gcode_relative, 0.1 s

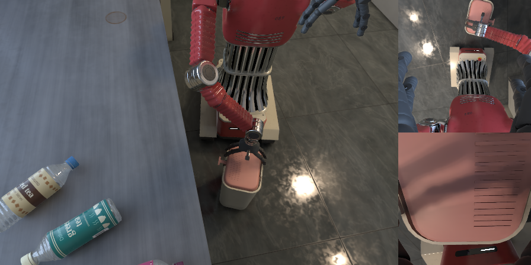R 527 -15 297, 2 0 -100, -18 -98 0, 126, tips 19 -94 133, 18 96 133, -18 97 132, -18 -95 133. L 537 86 1045, 0 0 -100, 0 -100 0, 126, tips 18 74 147, 18 -74 147, -18 -74 147, -18 74 147. Camera 1195 -260 1479, -56 1 -83, -3 100 3

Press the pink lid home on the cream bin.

T1 M100 (middle) 0.0 -0.9 1.5
